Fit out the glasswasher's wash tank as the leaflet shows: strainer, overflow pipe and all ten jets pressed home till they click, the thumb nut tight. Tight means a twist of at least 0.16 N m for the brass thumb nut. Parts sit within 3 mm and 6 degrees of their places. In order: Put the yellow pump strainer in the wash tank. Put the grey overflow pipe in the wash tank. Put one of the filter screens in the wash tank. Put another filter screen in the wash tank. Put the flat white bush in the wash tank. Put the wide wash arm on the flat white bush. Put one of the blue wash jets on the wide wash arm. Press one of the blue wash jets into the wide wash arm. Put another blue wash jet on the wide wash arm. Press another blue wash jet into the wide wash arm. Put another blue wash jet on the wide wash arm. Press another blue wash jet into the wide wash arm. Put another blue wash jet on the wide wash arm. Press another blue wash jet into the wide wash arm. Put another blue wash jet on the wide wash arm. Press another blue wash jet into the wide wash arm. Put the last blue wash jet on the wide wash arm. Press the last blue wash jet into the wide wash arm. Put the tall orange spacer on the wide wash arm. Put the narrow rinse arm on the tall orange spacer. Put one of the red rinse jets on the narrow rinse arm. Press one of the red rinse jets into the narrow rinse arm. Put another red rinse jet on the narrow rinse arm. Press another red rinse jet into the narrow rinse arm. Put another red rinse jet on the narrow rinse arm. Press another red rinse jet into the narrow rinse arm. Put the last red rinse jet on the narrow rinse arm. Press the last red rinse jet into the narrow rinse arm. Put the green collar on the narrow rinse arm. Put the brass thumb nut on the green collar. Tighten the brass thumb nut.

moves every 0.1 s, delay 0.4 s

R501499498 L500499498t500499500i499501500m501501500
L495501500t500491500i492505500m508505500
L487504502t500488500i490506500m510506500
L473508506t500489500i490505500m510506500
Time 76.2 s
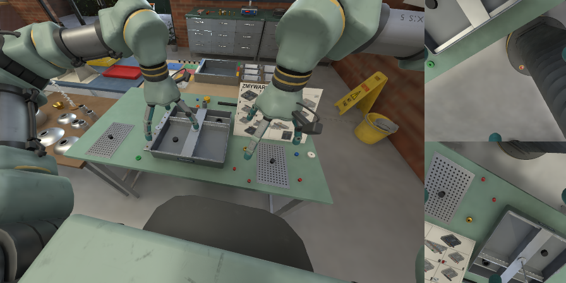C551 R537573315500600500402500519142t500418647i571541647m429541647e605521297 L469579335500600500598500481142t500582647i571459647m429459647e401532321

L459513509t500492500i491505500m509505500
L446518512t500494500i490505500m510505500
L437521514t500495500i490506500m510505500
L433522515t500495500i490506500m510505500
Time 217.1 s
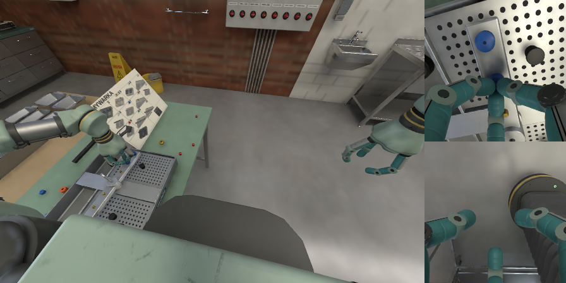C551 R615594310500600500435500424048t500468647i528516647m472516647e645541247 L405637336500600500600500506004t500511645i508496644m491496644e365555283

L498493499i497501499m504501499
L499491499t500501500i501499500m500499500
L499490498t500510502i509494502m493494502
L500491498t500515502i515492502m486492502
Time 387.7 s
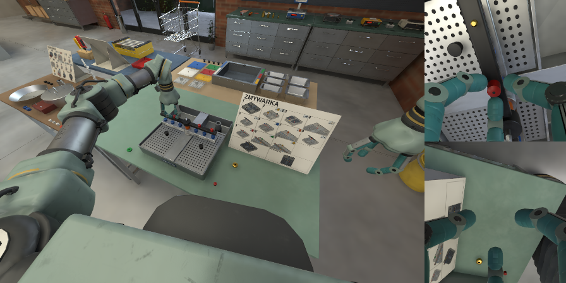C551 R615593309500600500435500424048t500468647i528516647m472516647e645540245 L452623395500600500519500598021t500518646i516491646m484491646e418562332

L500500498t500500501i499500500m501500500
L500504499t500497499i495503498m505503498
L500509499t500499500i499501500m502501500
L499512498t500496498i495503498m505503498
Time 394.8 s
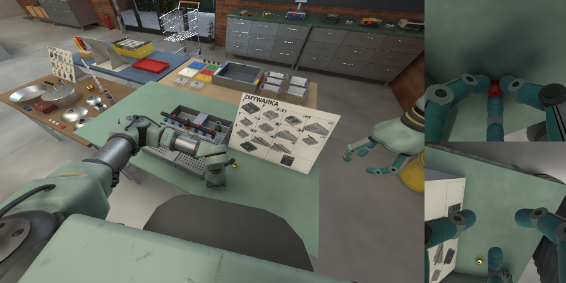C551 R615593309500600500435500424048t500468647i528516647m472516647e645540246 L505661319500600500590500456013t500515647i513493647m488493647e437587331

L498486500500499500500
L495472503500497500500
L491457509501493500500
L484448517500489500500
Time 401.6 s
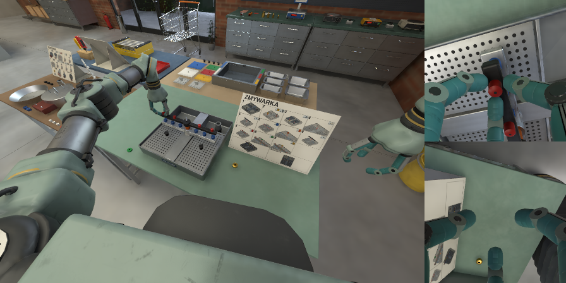C551 R615594309500600500435500424048t500468647i528516647m472516647e645540245 L436624402500600500518500598021t500519646i516491646m484491646e419561333

Lt500498499i497502498m503502498
L500498498t500495498i492504496m508504496
L500501498t500499500i497501499m503501499
L500507498t500495498i494504497m506503497
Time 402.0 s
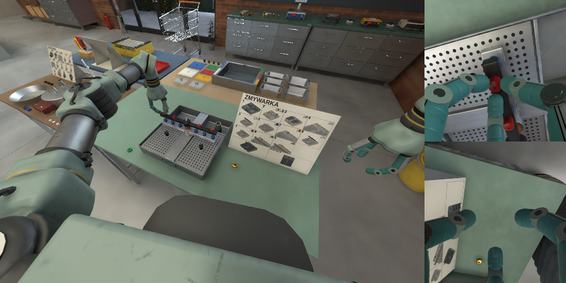C551 R615594309500600500435500424048t500468647i528516647m472516647e645540245 L436622402500600500518500598012t500514646i512493647m488493647e419560333

L499512498t500492497i490506495m510506495
L499515498t500500501i501499501m499499501
L499515498t500500501i500499500m501500500
L499513497t500501501i501499501m499499501
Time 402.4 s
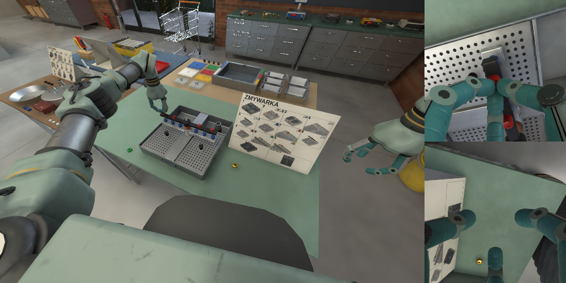C551 R615594309500600500435500424048t500468647i528516647m472516647e645540245 L436622402500600500518500598003t500510646i508496645m493496645e419560333

L499510498t500497498i495502498m504502498
L498504498m503502499
L498499498
L498494498
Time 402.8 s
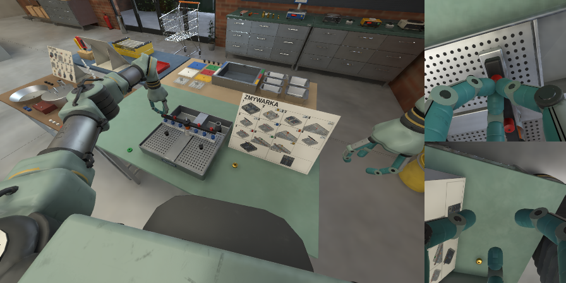C551 R615594309500600500434500424048t500468647i528516647m472516647e645541246 L436625403501600501518499598001t500509646i508496645m494496644e420562333

L498489498i495502498
L498487498t500501500i499500499m499500500
L499487497t500509501i507496500m492495501
L499490497t500514501i512493501m487492502
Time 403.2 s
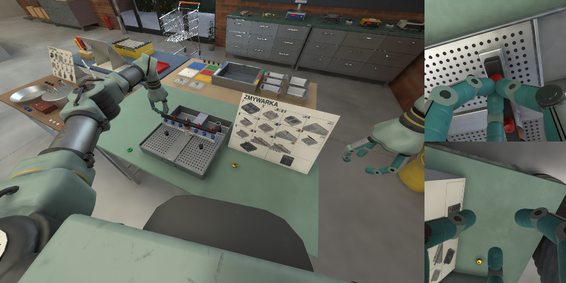C551 R615594309500600500435500424048t500468647i528516647m472516647e645540246 L436624403501600500518499598001t500509645i508496645m494496644e420561333

Lt500512501i512493501
hold
Li504498501
hold
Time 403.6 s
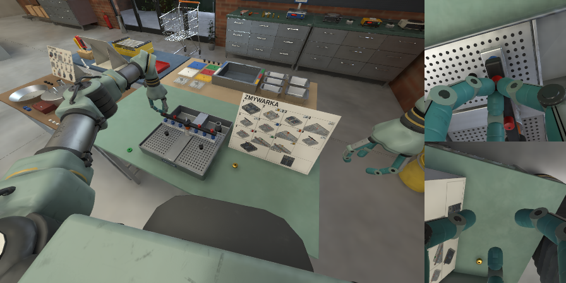C551 R615594309500600500435500424048t500468647i528516647m472516647e645540245 L436621402500600500518500598014t500516646i512493645m488493645e419559333

L500498498
hold
hold
hold
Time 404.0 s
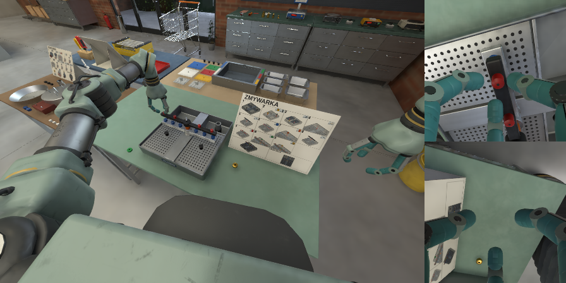C551 R615594309500600500435500424048t500468647i528516647m472516647e645540245 L436621402500600500518500598030t500523646i520489647m481489647e419559333

L499498498
L499498498
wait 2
L500500499t500497500i496502500m504502500
L501500500500500501500t500489500i489506500m510506500
Lt500489500
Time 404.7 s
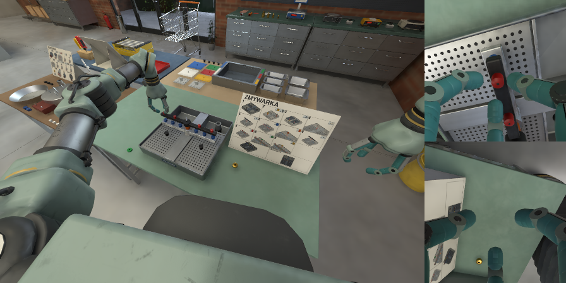C551 R615594309500600500434500424048t500468647i528516647m472516647e645540245 L436620402500600500518500598030t500523646i520489647m481489647e419559333

Lt500499500i497502499m503502499
L500499499500500500500t500495498i492505496m508505496
Lt500499500i498501499m502501499
L499500498t500493498i492504497m507504497
Lt500492497i490506495m510505495
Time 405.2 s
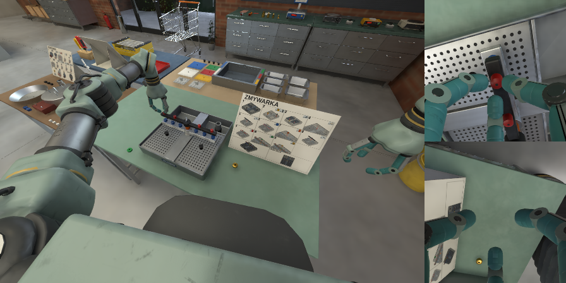C551 R615594309500600500435500424048t500468647i528516647m472516647e645540245 L436620403500600500518500598011t500513646i512493647m488493647e421559333

L500502497t500490495i488507493m512507493
L500503497t500502501i502499501m498499501
L500509498t500501501i500499501m500499501
L499514498t500502501i502498501m498498501
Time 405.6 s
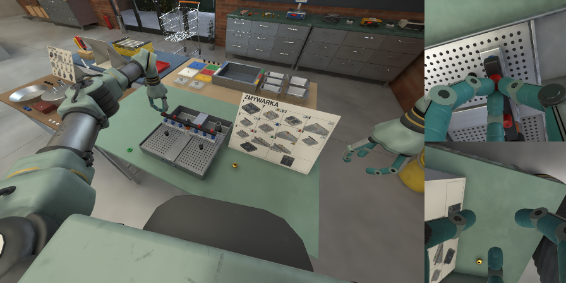C551 R615594309500600500435500424048t500468647i528516647m472516647e645540245 L436621403500600500518500598002t500510645i507496645m493496644e421559333

L499518498t500497499i496501498m504501498
L500518498t500495498i494503497m506503497
L499514497t500497499i495503498m505502498
L499511497
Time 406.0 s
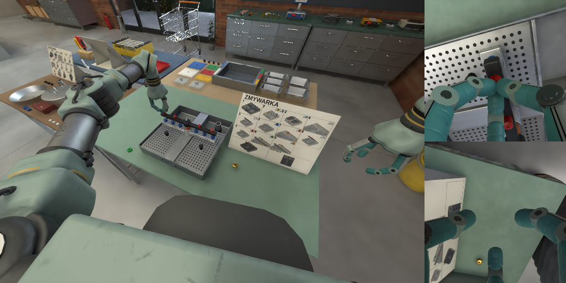C551 R615594309500600500435500424048t500468647i528516647m472516647e645540245 L436623403500600500518500598002t500510646i507496645m493496645e421560333

L499504498
L499499498
L499492498
L499487498t500498499i496502498m503502499
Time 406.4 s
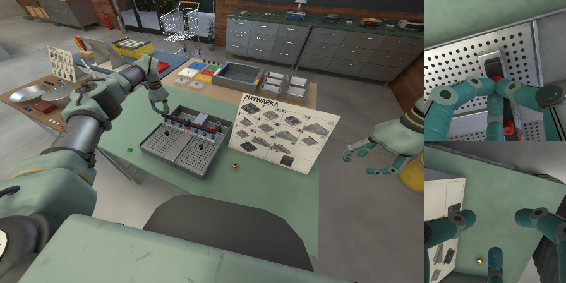C551 R615594309500600500434500424048t500468647i528516647m472516647e645541246 L436625404500600501518499598002t500509645i508496645m493496645e421562334

L499485497t500499499i499501499m501501499
L499485496t500501500i501500500m499500500
L499489496t500503500i503499500m498499500
L499493497t500506500i506496500m495497500
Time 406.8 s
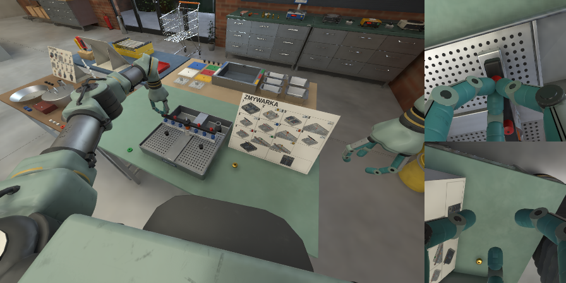C551 R615594309500600500435500424048t500468647i528516647m472516647e645540245 L436624403500600500518500598002t500510645i508496646m493496645e422560333

Lt500511501i511493501m489493501
Lt500510501
Lt500507501i507495501m492495501
hold
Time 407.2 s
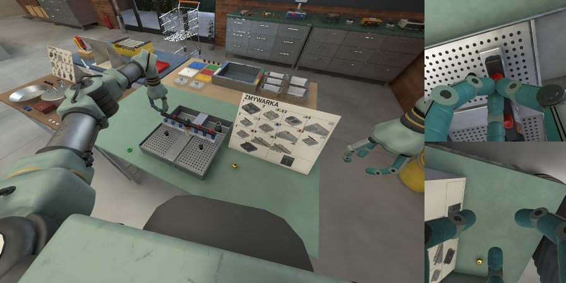C551 R615594309500600500435500424048t500468647i528516647m472516647e645540245 L436620403500600500518500598005t500511645i509496645m492496645e420558333

hold
Lt500501500
L500501498
L500506500
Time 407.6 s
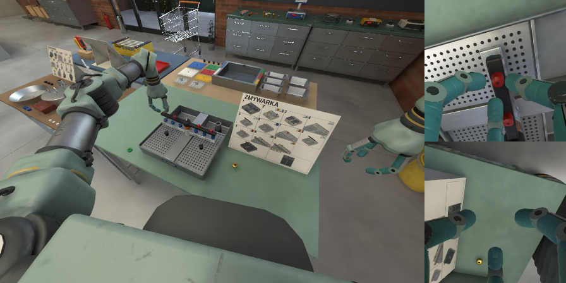C551 R615594309500600500435500424048t500468647i528516647m472516647e645540245 L436620403500600500518500598027t500522646i519489646m482489646e421558333

L501509501t500496500i496502500m503502500
L500510500
L500508499t500496500i496502500
L499506498t500496500i496503500m503502500
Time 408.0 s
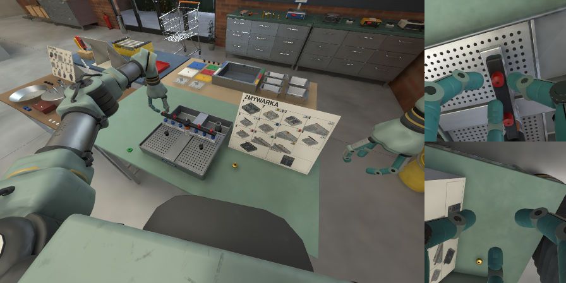C551 R615594309500600500434500424048t500468647i528516647m472516647e645540245 L436621403500600500518500598030t500523646i520489646m481489646e421559333

Lt500496500i496503500m503502500
Lt500496500i496503500m503502500
Lt500496500i495502500m504502500
Lt500496500i495502500
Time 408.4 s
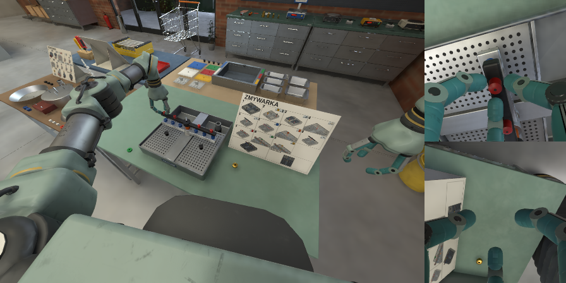C551 R615594309500600500435500424048t500468647i528516647m472516647e645540245 L436624403500600500518500598020t500517646i515491647m484491646e422560334

Lt500501500i499500499m504502500
L500499498t500499500i498502499m501500500
L499499496t500495498i493504496m505503497
L498499494t500491496i489507494m509505495
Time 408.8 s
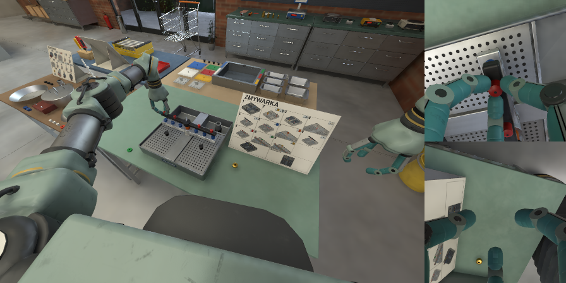C551 R615594309500600500435500424048t500468647i528516647m472516647e645540245 L436624404500600500518500598012t500514647i512493648m487493647e423561334

L497499493t500493497i490506495m508504496
hold
Lt500497499i495503498m504502498
Lt500501500i501500500m501500500
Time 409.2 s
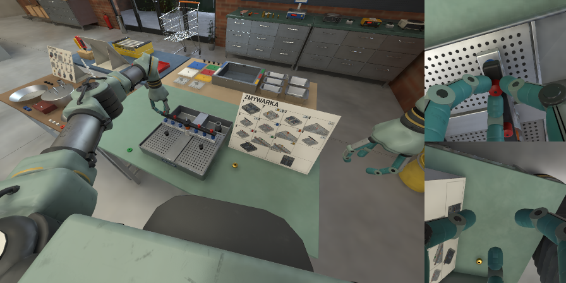C551 R615594309500600500435500424048t500468647i528516647m472516647e645540245 L436624403500600500519500598010t500513646i511494647m488493646e422561334

Lt500502500i502499500m499499500
Lt500503500i503499500m498498500
Lt500504500i503498500m496498500
Lt500507500i507496500m493496500
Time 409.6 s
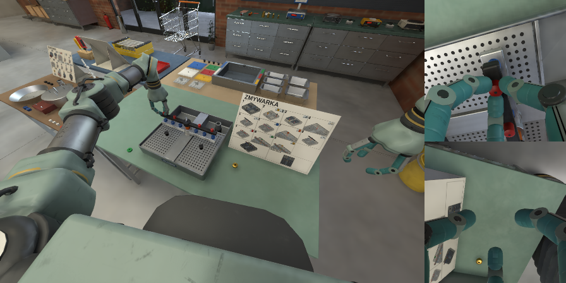C551 R615594309500600500435500424048t500468647i528516647m472516647e645540245 L436624402500600500518500598012t500514647i512493647m488493646e420561333

Lt500506500
hold
Lt500502500
hold
L500497498
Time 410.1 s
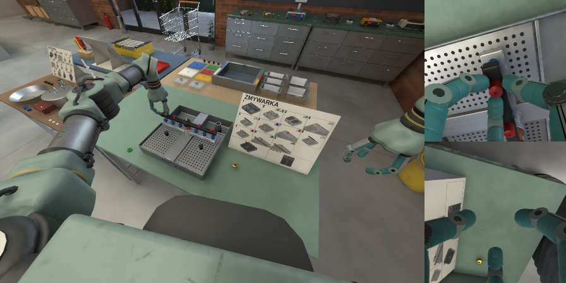C551 R615594309500600500435500424048t500468647i528516647m472516647e645540245 L436625402500600500518500598023t500520647i516491647m483490646e420561333

L499494498
L499490498
L499487498
L499487497
L500490497
